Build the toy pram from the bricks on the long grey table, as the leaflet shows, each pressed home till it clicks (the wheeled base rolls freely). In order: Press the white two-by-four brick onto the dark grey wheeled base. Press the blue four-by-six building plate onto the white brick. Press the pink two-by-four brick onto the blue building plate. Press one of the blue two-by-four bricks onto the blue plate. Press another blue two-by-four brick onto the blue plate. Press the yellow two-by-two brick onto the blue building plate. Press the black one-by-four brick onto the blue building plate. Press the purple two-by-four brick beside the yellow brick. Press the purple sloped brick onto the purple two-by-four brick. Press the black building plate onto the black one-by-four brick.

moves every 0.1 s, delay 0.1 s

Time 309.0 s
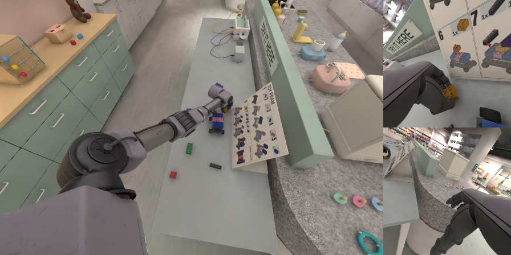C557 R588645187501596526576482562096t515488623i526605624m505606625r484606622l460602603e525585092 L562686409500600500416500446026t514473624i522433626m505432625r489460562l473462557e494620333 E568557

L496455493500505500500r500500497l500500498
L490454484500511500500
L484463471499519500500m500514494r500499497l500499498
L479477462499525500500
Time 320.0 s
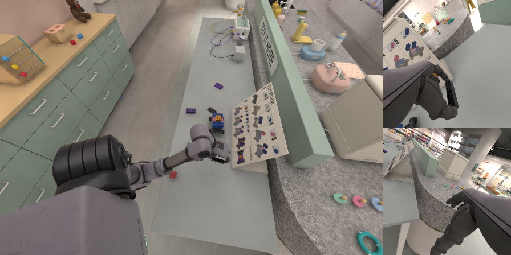C557 R588645187501596526576482562096t515488623i526605624m505606625r484606622l460602603e525585092 L537669316500600501401500516037t512490624i524419626m505456568r489460560l473462555e446654292 E568557

L506487558500494500500t506467494m500500497r500499498l500499498
L507496560499494500500
L507500558499494500500
L506501556500494499500t506467493m500499498r500499499l500499499
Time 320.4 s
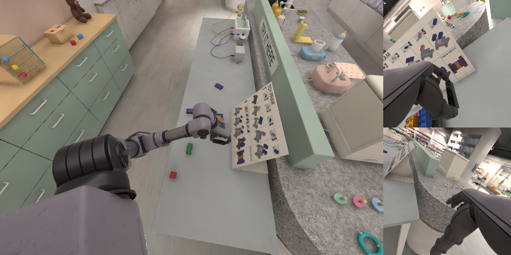C557 R588645187501596526576482562096t515488623i526605624m505606625r484606622l460602603e525585092 L539662339499600500400499508037t513490624i524419626m505456565r488459557l473461552e442641322 E568557

L506501549501495499500
L505502542501495500500
L504504532501496500500
L503506524501497500500
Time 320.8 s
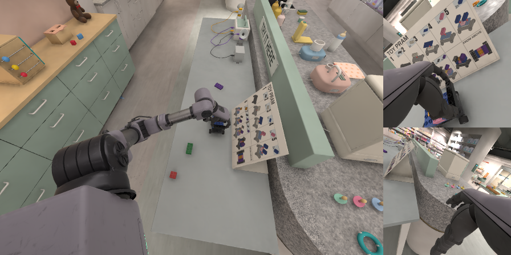C557 R588645187501596526576482562096t515488623i526605624m505606625r484606622l460602603e525585092 L542663361500600500400500499038t514490624i524419626m505455563r488458556l472460551e444632334 E568557

L501507514
L501507506t506467494i497532492r500499499l500499499
hold
hold
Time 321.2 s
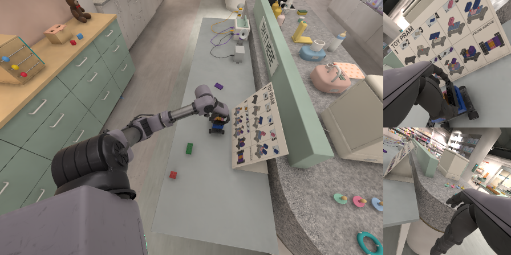C557 R588645187501596526576482562096t515488623i526605624m505606625r484606622l460602603e525585092 L543665368499600500400499497038t514490624i524419626m505455563r488458556l472460551e447632335 E568557

hold
hold
L500500500
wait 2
L499502500500499500500
L498504500500498500500
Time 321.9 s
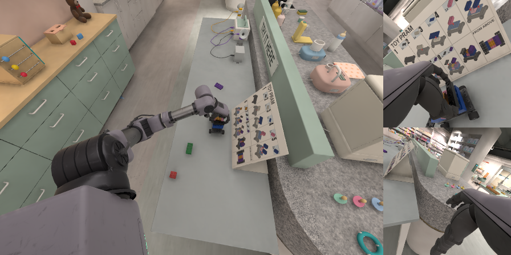C557 R588645187501596526576482562096t515488623i526605624m505606625r484606622l460602603e525585092 L543665368500600501400500497038t514490624i524419626m505455563r488457555l472459551e447632335 E568557

L498504499
L499503499
L500503500
L500503500
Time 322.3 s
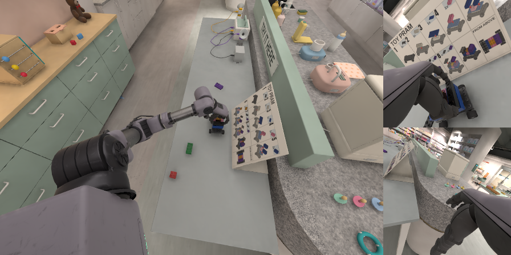C557 R588645187501596526576482562096t515488623i526605624m505606625r484606622l460602603e525585092 L542667368500600501400500495038t514490624i524419626m505455563r488457555l472459551e446633334 E568557

hold
hold
hold
hold
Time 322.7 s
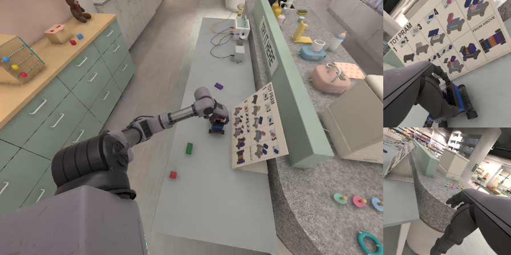C557 R588645187501596526576482562096t515488623i526605624m505606625r484606622l460602603e525585092 L542668368500600501400500495038t514490624i524419626m505455563r488457555l472459551e446633334 E568557

hold
hold
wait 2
L500501499
hold
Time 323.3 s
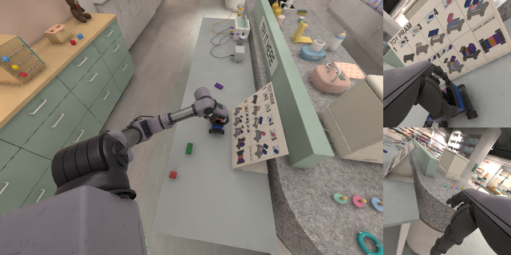C557 R588645187501596526576482562096t515488623i526605624m505606625r484606622l460602603e525585092 L542668368500600501400500495038t514490624i524419626m505455563r488457555l472459551e446633334 E568557

hold
Lt506467494
L500502500
L498506500
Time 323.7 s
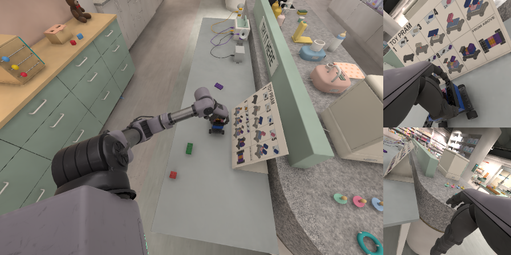C557 R588645187501596526576482562096t515488623i526605624m505606625r484606622l460602603e525585092 L543668368500600501400500495038t515490624i524419626m505455563r488457555l472459551e446633334 E568557

L497510500
hold
L497507499
hold
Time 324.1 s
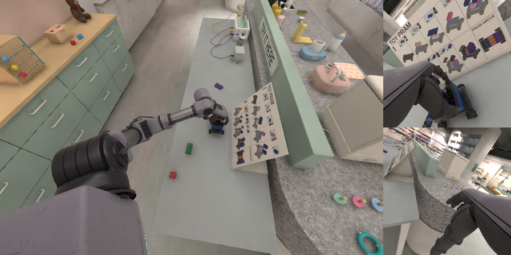C557 R588645187501596526576482562096t515488623i526605624m505606625r484606622l460602603e525585092 L542669368500600501400500495038t515490624i524419626m505455563r488457555l472459551e446633333 E568557

hold
hold
L498504499
L499502499
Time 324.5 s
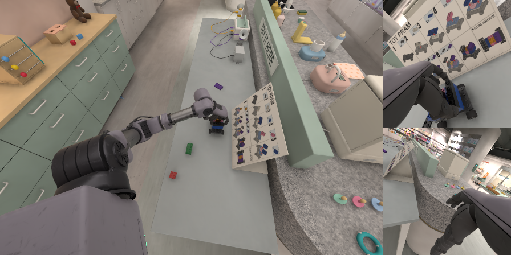C557 R588645187501596526576482562096t515488623i526605624m505606625r484606622l460602603e525585092 L542669368500600501400500495038t515490624i524419626m505455563r488457555l472459551e446633333 E568557

L499502499
hold
hold
hold
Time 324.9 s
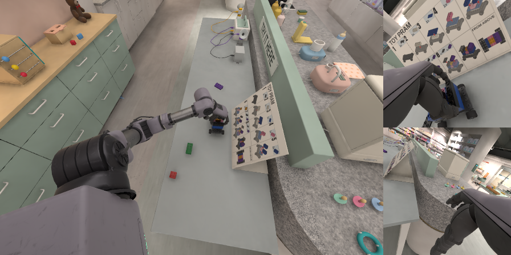C557 R588645187501596526576482562096t515488623i526605624m505606625r484606622l460602603e525585092 L542669368500600501400500495038t515490624i524419626m505455563r488457555l472459551e446633333 E568557

Lt504478497i498521496
L499501500t501495500i500505500
Lt500501500i500499500
L499500500
Lt500501500
L500499500t500501500i500501500
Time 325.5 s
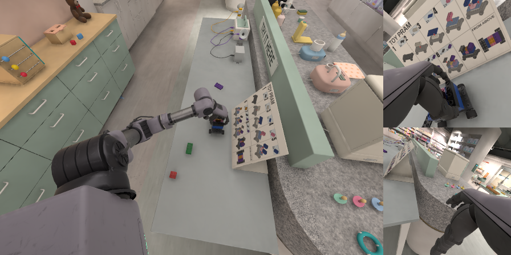C557 R588645187501596526576482562096t515488623i526605624m505606625r484606622l460602603e525585092 L542668368500600501400500495041t515492624i524416626m505455563r488457555l472459551e446633333 E568557

L500497500t500504500i500498500
L500493500t500505500i500495500m500501504r500502504l500502503
L499484501t501503500i501494500m500502507r500503506l501503505
L496477504i500497500m500501509r500503507l501502506
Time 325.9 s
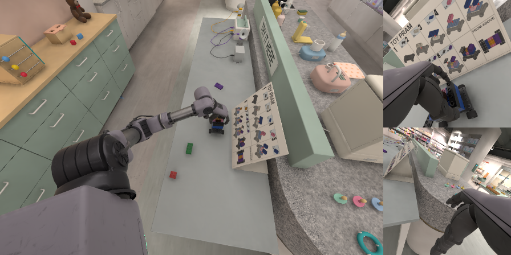C557 R588645187501596526576482562096t515488623i526605624m505606625r484606622l460602603e525585092 L542666368500600501400500495046t514496624i524413626m505456565r488458557l472461552e446633334 E568557

L484479517500501500500r500501506l500501505
L472488529499502500500i500501500m500499504r500500504l500500504
L463499537500503500500m500500502r500500503
L462508538500503499500i500501500m500500502
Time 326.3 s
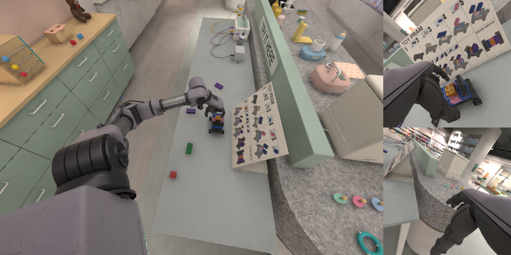C557 R588645187501596526576482562096t515488623i526605624m505606625r484606622l460602603e525585092 L534659377499600501400499497047t515496624i524411626m505456573r489460565l473462558e437619344 E568557

L461512539499503499500r500500501
L461512541500502500500
L462511540500502500500
L463514538500503500500
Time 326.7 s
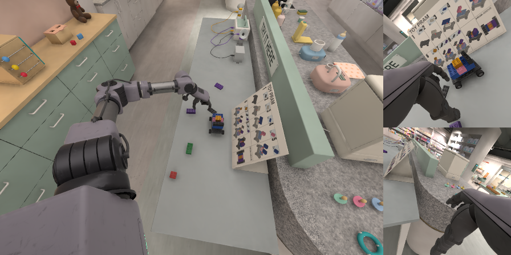C557 R588645187501596526576482562096t515488623i526605624m505606625r484606622l460602603e525585092 L517664395500600501400500501047t515496624i524412626m505457574r489460566l473462559e427598352 E568557

L466519534
L473524526500502500500
L484524515
L495519505
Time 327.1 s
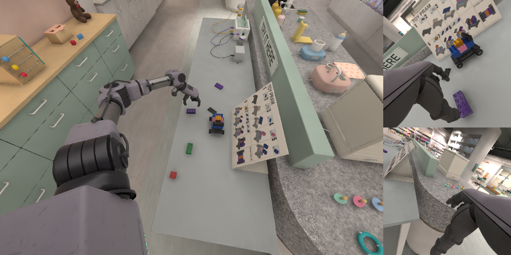C557 R588645187501596526576482562096t515488623i526605624m505606625r484606622l460602603e525585092 L503673408501600500400501504047t515496624i524412626m505457574r489460566l473462559e429600352 E568557

L499511501
L500504500
hold
hold
hold
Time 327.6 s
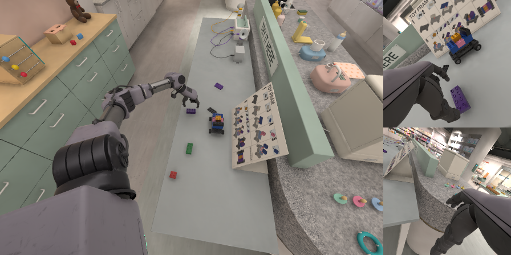C557 R588645187501596526576482562096t515488623i526605624m505606625r484606622l460602603e525585092 L503677409500600500400500505047t515496624i524412626m505457574r489460566l473462559e432605351 E568557

Lt500501500i500497500m500500504
L500500500t500506501i501493501m500498521
Lt500512500i501486500m500478542
Lt500514499i501487499m500445545
Lt500510498i501491498m500446529
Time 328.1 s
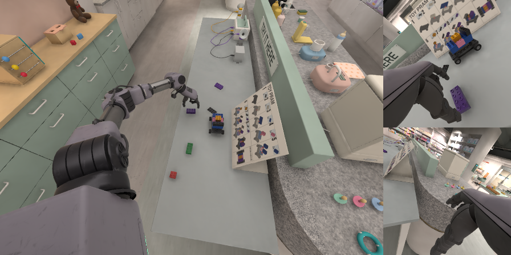C557 R588645187501596526576482562096t515488623i526605624m505606625r484606622l460602603e525585092 L503677409500600501400500505058t515502625i525403626m505454597r489460566l473462559e431605351 E568557

Lm500459509
Lm500482500
hold
L500501500t500498501i500502501m500502500
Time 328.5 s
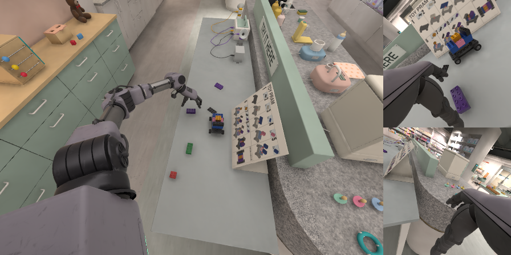C557 R588645187501596526576482562096t515488623i526605624m505606625r484606622l460602603e525585092 L503677409500600501400500505096t515512623i526395625m505397626r489460566l473462559e431606351 E568557

L500506499t500495502i499505501m500507500
L500512497t500492502i499509501m500511500
L500519496t500490501i499510500m500511500
L500521497t500489500i499510500m500504500
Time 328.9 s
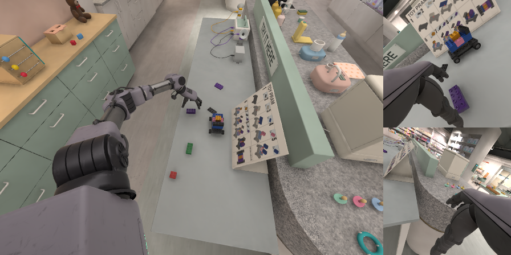C557 R588645187501596526576482562096t515488623i526605624m505606625r484606622l460602603e525585092 L503680408500600500400500504091t515507624i525401626m505402626r489460566l473462559e432608350 E568557

L500517499i500503500m500504500
L500511500t500498500i500503500m500503500
L500506501t500501500i500499500m500500499
Lt500496500i500503500m500502500r500500499
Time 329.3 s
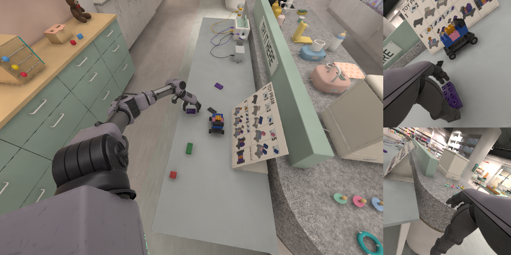C557 R588645187501596526576482562096t515488623i526605624m505606625r484606622l460602603e525585092 L503687407500600500400500505073t515497625i525409626m505409626r489460566l473462559e435613348 E568557

L500500500t500500499i500500499m500501500r500500501
Lt500501500i500499500m500501500r500500501
Lt500494500i500503500m500504500r500500499l500500499
Lt500499500i500501500m500501500r500500499l500500501
Lt500497500i500504500m500503500r500499500
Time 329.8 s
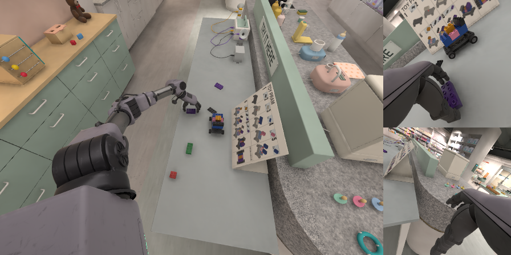C557 R588645187501596526576482562096t515488623i526605624m505606625r484606622l460602603e525585092 L503687407500600500400500505071t515496625i524409626m505411625r489460566l473462559e436614348 E568557

Lt500496500i500505500m500505500r500500501l500500501
Lt500496500
Lt500496500i500505500m500505500
Lt499500500i500500499m500501500
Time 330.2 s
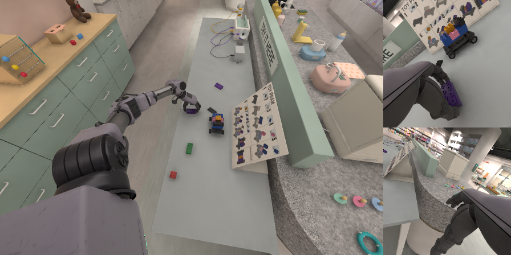C557 R588645187501596526576482562096t515488623i526605624m505606625r484606622l460602603e525585092 L503687408500600500400500505062t515492625i524415625m505415625r489460566l473462560e436614348 E568557

Lt500488499i500505500m500505499r500500498l500500499
Lt501475497i499510500m500511498r500500497l500500497
Lt503467494i499515499m500515497
L500494500i499516498r500500497
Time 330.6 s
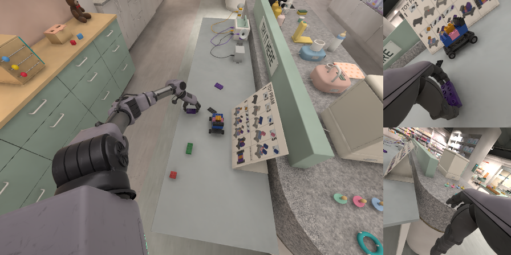C557 R588645187501596526576482562096t515488623i526605624m505606625r484606622l460602603e525585092 L503687408500600501400500505059t515490624i524416625m505416625r489460565l473462559e436614348 E568557

L500482500t503467494i499518498m500518496r500500497l500500498
L501469500l500500498
L504458499r500500497l500500498
L514456493t503467493l500500498
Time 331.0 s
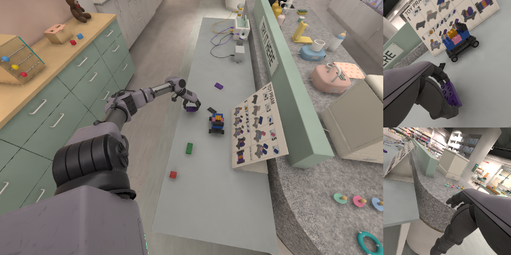C557 R588645187501596526576482562096t515488623i526605624m505606625r484606622l460602603e525585092 L503680408500600501400500504058t515490624i524417625m505417625r489460561l473462556e432608350 E568557

L527461487499501500500r500499497l500499498
L538474481499502500500
L546486478r500499498l500499498
L548495477500501499500
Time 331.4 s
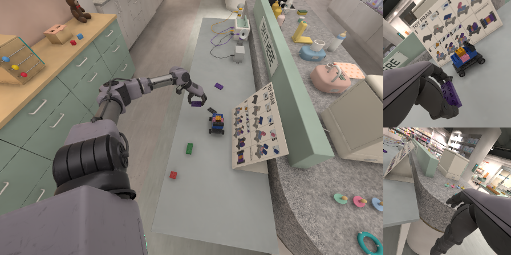C557 R588645187501596526576482562096t515488623i526605624m505606625r484606622l460602603e525585092 L513664402500600500400500506057t515490624i524417625m505417625r488459558l473461553e430600353 E568557

L546499478
L542501481501502500500r500499499l500499499
L536502483
L530502486500501500500
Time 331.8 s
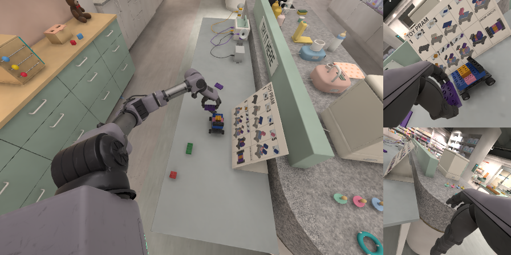C557 R588645187501597526576482562096t515488623i526605624m505606625r484606622l460602603e525585092 L533663393500600501400500508057t515490624i524417625m505417625r488459557l472461552e446618347 E568557

L524503488
L516505492
L509507496
L503506499
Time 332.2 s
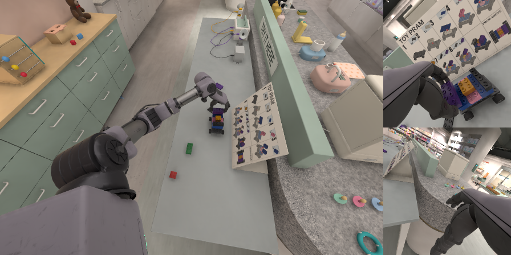C557 R588645187501597526576482562096t515488623i526605624m505606625r484606622l460602603e525585092 L544664388500600501400500509057t515490624i524417625m505417625r488458556l472460551e457625342 E568557

hold
hold
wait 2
L500500500t504467493r500499499
hold
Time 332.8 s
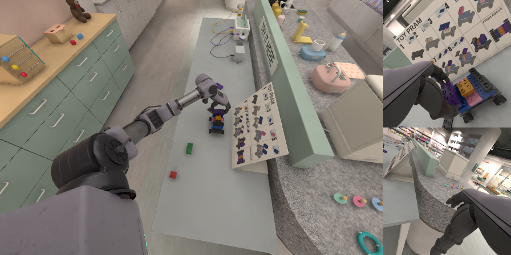C557 R588645187501596526576482562096t515488623i526605624m505606625r484606622l460602603e525585092 L545665387500600501400500509057t515490624i524417625m505417625r488458556l472460551e458626341 E568557

hold
L499501497500501500500
L499502495499501500500
L499502495
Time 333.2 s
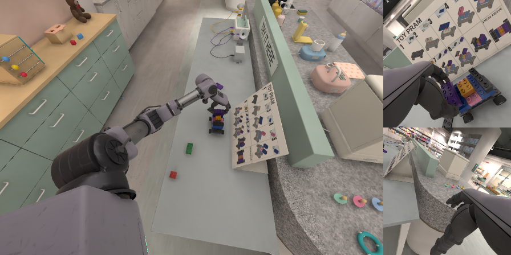C557 R588645187501596526576482562096t515488623i526605624m505606625r484606622l460602603e525585092 L545666387500600501400500509057t515490624i524417625m505417625r488457555l472460551e458626341 E568557

L499502496499501500500
L499502497
L499503498
L500503499
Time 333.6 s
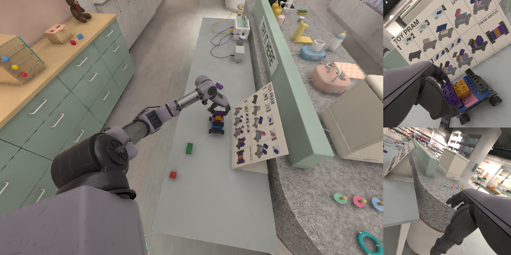C557 R588645187501596526576482562096t515488623i526605624m505606625r484606622l460602603e525585092 L544667385500600499401500511057t516490624i524417625m505417625r488457555l472460551e457626341 E568557

L500502500
L500501500
hold
hold
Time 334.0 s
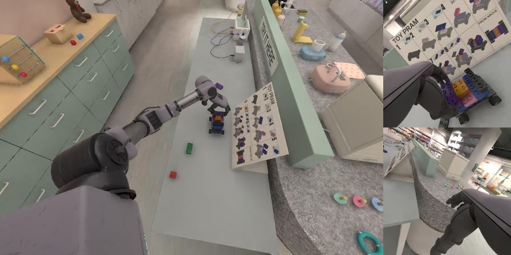C557 R588645187501596526576482562096t515488623i526605624m505606625r484606622l460602603e525585092 L544667385500600499401500511057t515490624i524417625m505417625r488457555l472460551e457627340 E568557

hold
hold
L500500500
L500499500
L500498500499499500500
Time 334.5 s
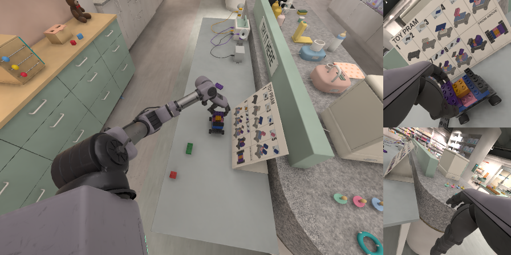C557 R588645187501596526576482562096t515488623i526605624m505606625r484606622l460602603e525585092 L544667385500600499401500511057t515490624i524417625m505417625r488457555l472460551e457627340 E568557

L500498500498499499500
hold
L500501501
L500502500
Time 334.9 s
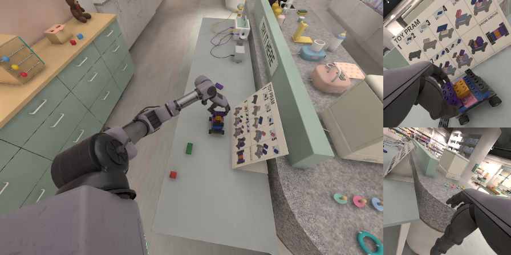C557 R588645187501596526576482562096t515488623i526605624m505606625r484606622l460602603e525585092 L544667385501600498400501510057t516490624i524417625m505417625r488457555l472460551e456626341 E568557

L500502500
L500503500
L499505500
L498507499
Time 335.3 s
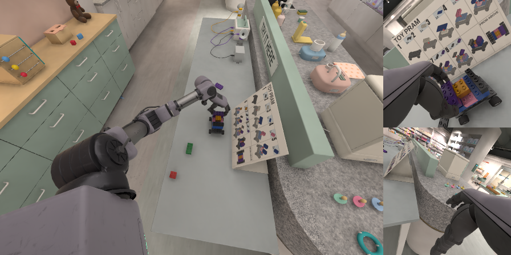C557 R588645187501596526576482562096t515488623i526605624m505606625r484606622l460602603e525585092 L544667385501600498400501510057t516490624i524417625m505417625r488457555l472460551e456626341 E568557

L497509499
L497510498
L496512498
L496514498
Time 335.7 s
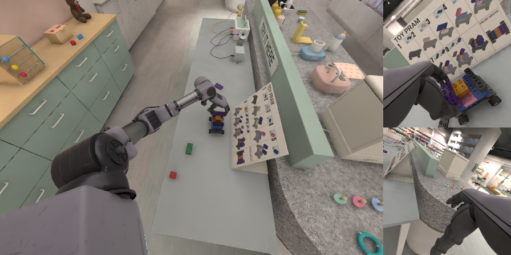C557 R588645187501596526576482562096t515488623i526605624m505606625r484606622l460602603e525585092 L544668385502600498400502510057t516490624i524417625m505417625r488457555l472460551e456626340 E568557

L495515497499500501500
L494516497t502467494
L494518497
hold
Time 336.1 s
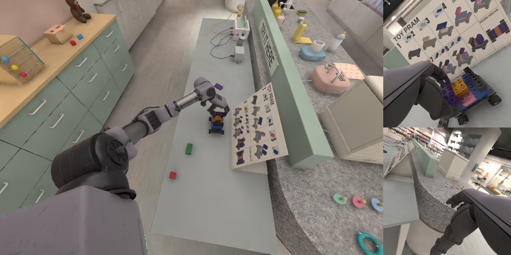C557 R588645187501596526576482562096t515488623i526605624m505606625r484606622l460602603e524585092 L544669385502600498401502510057t516489624i524417625m505417625r488457555l472460551e455627340 E568557

L494514497
hold
hold
hold
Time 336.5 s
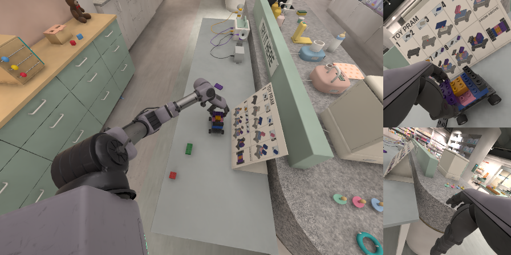C557 R588645187501596526576482562096t515488623i526605624m505606625r484606622l460602603e524585092 L544670385502600498401503510057t515489624i524417625m505417625r488457555l472460551e456627340 E568557

hold
L495508496
L496504496
L497504498
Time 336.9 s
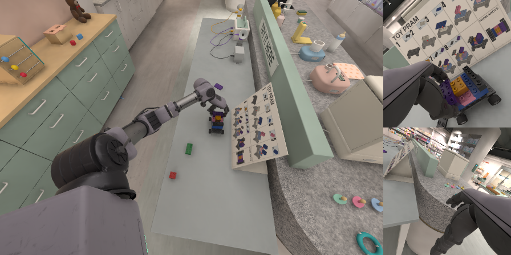C557 R588645187501596526576482562096t515488623i526605624m505606625r484606622l460602603e524585092 L544670385502600498401502510057t515489624i524417625m505417625r488457555l472460551e456627340 E568557

hold
hold
hold
L497504499t501475496i499513499m500513498
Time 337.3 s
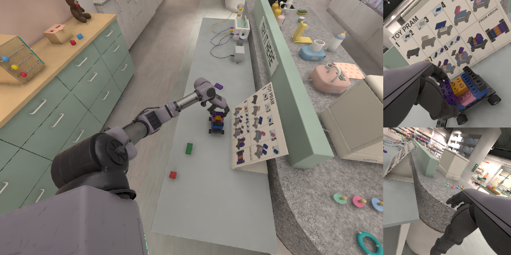C557 R588645187501596526576482562096t515488623i526605624m505606625r484606622l460602603e525585092 L544670385502600498401502510057t515489624i524417625m505417625r488457555l472460551e456627340 E568557

Lt500491500i500504500m500505500
L497503499t500501500i500499500m500500501
Lm500499500
L497502499t500501500
